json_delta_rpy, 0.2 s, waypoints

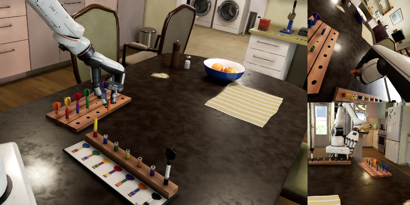R 527 287 146, 4 -24 -97, 99 10 2, 0, tips 21 49 176, 23 78 178, 9 64 90, -14 60 80, -31 59 73. Camera 102 -638 659, 50 74 -45, 85 -51 11

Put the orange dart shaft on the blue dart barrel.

{"arm": {"position": {"x": -25.2, "y": -48.5, "z": 7.2}, "rotation": {"roll": -0.7, "pitch": 0.3, "yaw": -2.7}, "thumb": {"thumb_x": 0.9, "thumb_y": 7.3, "thumb_z": -2.0}, "index": {"index_x": 1.1, "index_y": -6.9, "index_z": -2.5}, "middle": {"middle_x": -0.1, "middle_y": -0.6, "middle_z": 0.0}, "ring": {"ring_x": -0.3, "ring_y": -0.2, "ring_z": -0.3}, "little": {"little_x": 0.8, "little_y": -0.5, "little_z": 0.4}}}
